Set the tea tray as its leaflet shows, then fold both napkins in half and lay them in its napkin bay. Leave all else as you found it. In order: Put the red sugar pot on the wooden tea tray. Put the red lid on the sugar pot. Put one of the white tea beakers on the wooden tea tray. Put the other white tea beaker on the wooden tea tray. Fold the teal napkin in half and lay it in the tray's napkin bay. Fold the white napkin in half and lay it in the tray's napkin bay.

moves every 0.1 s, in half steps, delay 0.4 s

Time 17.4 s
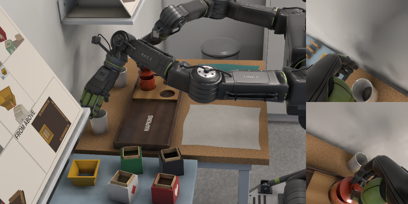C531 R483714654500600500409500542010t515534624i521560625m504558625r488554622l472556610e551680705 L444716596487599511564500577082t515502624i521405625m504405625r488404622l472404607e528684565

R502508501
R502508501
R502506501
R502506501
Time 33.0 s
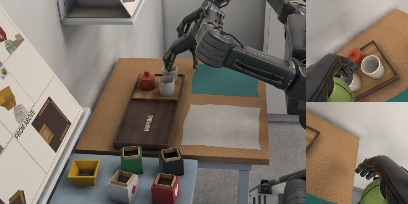C531 R529713708496600494405498530073t515503625i521590625m504590625r487591622l473589609e612679756 L519714656500600504599501486073t515497624i521410626m503409625r488409622l473409609e536657575

R501496498500500500500 L510498516
hold
hold
hold
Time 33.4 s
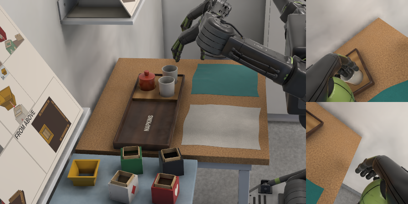C531 R533713715499600497402500518073t515503625i521590625m504590625r487591622l473589609e617682757 L525713670500600503598500482073t515497624i521410626m503409625r488409622l473409609e538657587

hold
hold
R502498494 L499496496
hold
R501498496
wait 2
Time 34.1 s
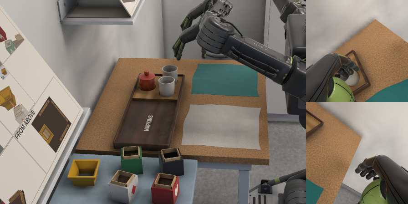C531 R533713715499600497402500518073t515503625i521590625m504590625r487591622l473589609e617682757 L526713671501600504598500481073t515497624i521410626m503409625r488409622l473409609e538658588

B497502500
L501498496 B487508500
B473516500
B461523501
B454528501
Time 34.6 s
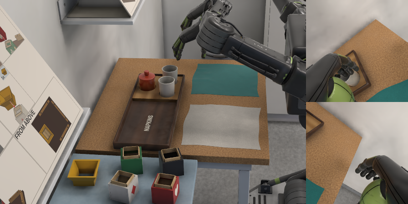C531 R533713715499600497402500518073t515503625i521590625m504590625r487591622l473589609e617682757 L525713671501600504598500481073t515497624i521410626m503409625r488409622l473409609e538658587

B453529501
B458526500
B468519500
B481512500
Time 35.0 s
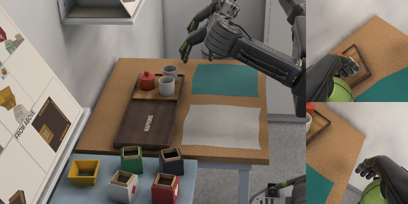C531 R544713705499600497402500518073t515503625i521590625m504590625r487591622l473589609e630682746 L537713661500600503598500481073t515497624i521410626m503409625r488409622l473409609e552657575

hold
hold
hold
hold
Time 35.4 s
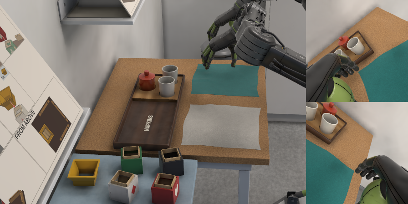C531 R560712692499600497402500518073t515503625i521590625m504590625r487591622l473589609e643682735 L552713648500600504598501482073t515497624i521410626m503409625r488409622l473409609e564658565

hold
hold
hold
hold
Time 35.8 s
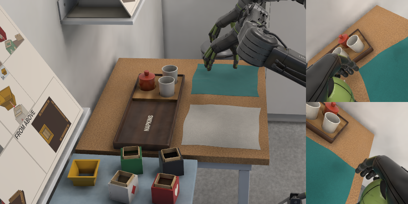C531 R559713692500600496402500518073t515503625i521590625m504590625r487591622l473589609e643682735 L551714648501600503598500482073t515497624i521410626m503409625r488409622l473409609e564658565

hold
hold
hold
Lt500503500i499496500m501511497r500504499
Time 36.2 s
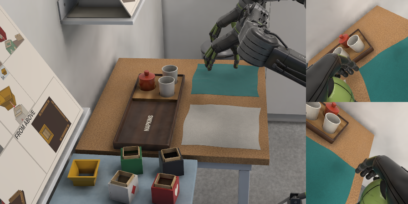C531 R559713692499600497402500518073t515503625i521590625m504590625r487591622l473589609e643682735 L551713648500600504598500482073t515497624i521410626m503409625r488409622l473409609e564658565

Lt500508500i497491500m501528487r500522493l501513502
Lt500512499i495487498m502542465r501544474l505540494
Lt500512499i495490498m502532459r502543452l507551469
Lm502516466r501523457l503533452
Lr501506477l500509461
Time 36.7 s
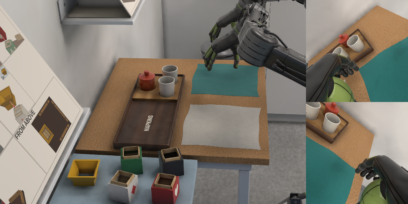C531 R559713692499600497402500518073t515503625i521590625m504590625r487591622l473589609e643682735 L551713648501600504598500482072t515499624i521407626m504417623r488412621l473410609e564658565

Lm500501493r501501491l499498481
hold
Lr500500498l501500498
Rt500498500i499504500m500491498r500496499 Lr500500498l501500499
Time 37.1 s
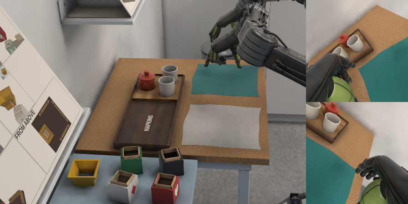C531 R559713692499600497402500518073t515503625i521590625m504590625r487591622l473589609e643682735 L551713648501600504598500482072t515512623i515394624m506456578r489459572l479463571e564658565

Rt500492500i497509500m501469486r500479493l501490502
Rt500488499i495512499m502459467r501456474l505462493
Rt501488498i496510498m502467456r503457452l507451469
Rm502485467r500475456l504467450
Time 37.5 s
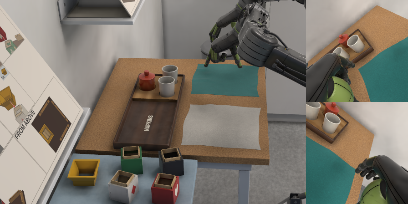C531 R559713692499600497402500518073t515503625i521591625m504590625r487591622l473589609e643682735 L551713648501600504598500482072t515512623i515394624m506456574r490460567l479461560e564658565

Rr501494473l500492461
Rt500499500m500499494l499502481
Rl500501496
Rr500500499l501500498
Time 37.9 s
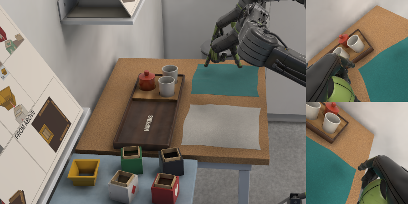C531 R559713692499600497402500518070t515490623i516604624m506545584r488542583l479540590e643682735 L551713648501600504598500482072t515512623i515394624m506456574r490460566l479461560e564658565

hold
hold
hold
hold
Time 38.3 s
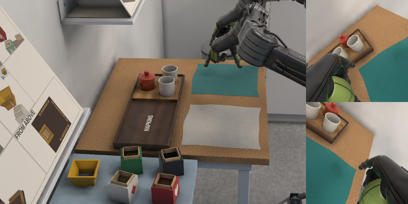C531 R559713692499600497402500518072t515488623i516605624m506543574r490540567l479539560e643682735 L551713648501600504598500482072t515512623i515394624m506456574r490460566l479461560e564658565

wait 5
R503518499t500509502i500489502 L503518497t500487502i500509502
R504538499 L505540497t500485502i500511502
R506558502t500508501 L508560501t500488501i500507501
R506566502t499504500i499495500 L508568501500502500500i500504500
R506564502499498502500t499503500 L509564499i500504499
R506554502t500503500 L508556496t500504498
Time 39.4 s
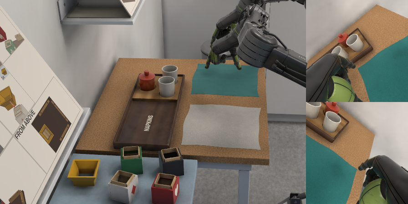C531 R560717692500600497402500518061t515494625i516596625m506543574r490540567l479539560e644683735 L552717648501600504598500482059t515503624i515403626m506456574r490460566l479461560e563660565

R504538499t500503500 L505542497t500501500i500502500e489536507
R503528499t500499500i500499500 L503528499e490536505
R501522498t500504500i500494500m500500499r500500499l500500499 L501522498e491534503
R501516498t500502500i501500500m500501500 L501518498e492530504
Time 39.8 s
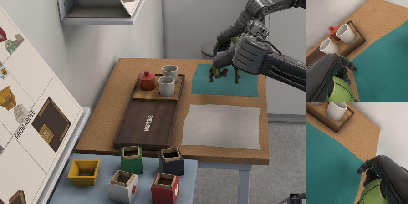C531 R560731693499600496402500517053t515499625i515591625m506543574r490540567l479539560e647688736 L553731648501600503598500481051t515498624i515409625m506456574r490460566l479461560e561666567

R503508499t500506500i500495500m500500499 L503510499
Rt500501500i500503500m500500501
Ri500504500 L501504498499500502500
Lt500500499
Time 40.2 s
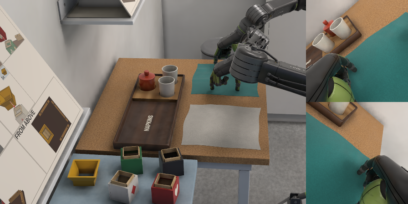C531 R560736693498600496402499517050t515501625i515588625m506544574r490540566l479539560e647689736 L554737648501600504598500481051t515498625i515409626m506456574r490460566l479461560e559674567

Rt500504500i500497500 Lt500497500i500505500
R501508498i500497500 L501506498500500500500t500496500
Ri500496500 L501506498499500497500t500494500i500504500
Rt500505500i500496500 Li500505500
Lt500495500
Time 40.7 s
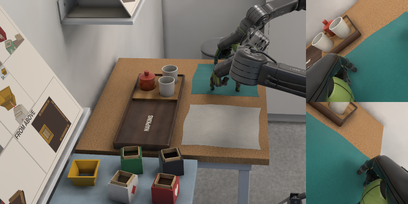C531 R561736693499600496401499517049t515502625i515589626m506543575r490540566l479539559e648689736 L554737648501600504598500481050t515498624i515410626m506456574r490460566l479461560e559674568

Rt501506500 Lt500495500
Rt501501500i501495500
hold
L499508496t500494500i500501500
R503510499t500507501m500500499
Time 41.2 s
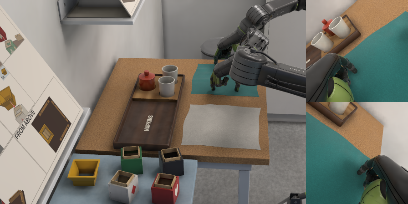C531 R560736693498600496402499517050t515501624i515588625m506544575r490540566l479539559e648689736 L554737648501600504598500481045t515494624i515413625m506456574r490460566l479461560e559674568

Rt501513501i501490501m500500497r500500498l500500498 L501510496t500497500i500503500
Rt501517500i501486500r500500497l501500497 L499510497t500492500i500509500m500500499r500500499l500500499
Rm500500497r500500497 Lt501488500i501514500m500500497r500500497l501500497
Rm500500497r500500497l501501497 Lt501486500i501515500
Rt501515499i501488499m500500497r500500497 Lt501486500m500500497r500500497l501500497
R498510499t501516499i501489499m500500497l500500498 Lt501486499i501513499m500500497r500500497l501500497
Rt501516499i501489499m500500497r500501497l500500498 Lt501486499i501512499m500500497r500500497
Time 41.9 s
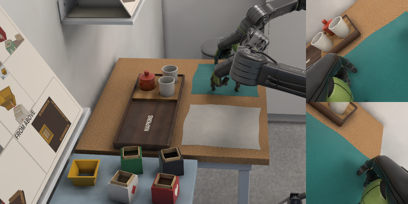C531 R561736693498600496402499517044t515505624i515584626m506544572r490540563l479539557e648689736 L554737648501600504598499481045t514494624i515413625m506456573r490460566l479461559e559675568

Rt501516499i500490499m500500497l500501498 L499510497t501486499i501511499m500500497r500500497l500500498
Rt501515499i500491499m500500497r500501497l500501498 Lt501486499i501510499m500500497r500500497l500500498
Rt501516499i500492499m500500497r500501498l500501498 Lt501488498i501511498m500500497
Rt501517498i500494499m500501498 Lt501487498i500509498m500500497r500499498l500499498
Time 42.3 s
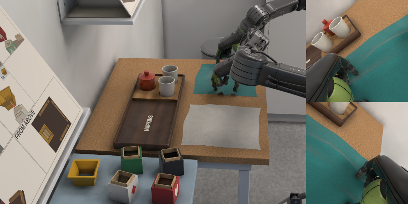C531 R561736693498600496401499517033t515511624i516575625m506544568r490540560l479540554e648689736 L554737648501600504598500481033t515487624i516423625m506456569r490460561l480461555e559674568

R496508501t501517498i500495499m500501498r500501499l500501499 Lt501487498i500506499m500500497
Rt501517498r500501499 Li500504500m500499498l500499499
Rt501517498i500497499r499501499 L492510498t501487498i500503500r499499499l500499499
Rt501516498i500497500 Lt501486498i500503500
